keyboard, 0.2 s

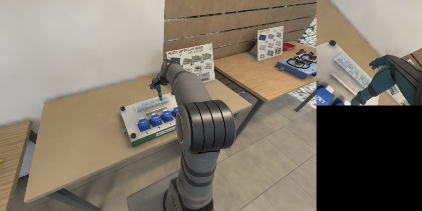R -7 443 544, 0 100 -1, -41 0 91, 81, tips 12 -11 103, 18 89 104, 4 89 105. Base. Camera 665, 0 70 71, 100 0 0

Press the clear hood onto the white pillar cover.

esc
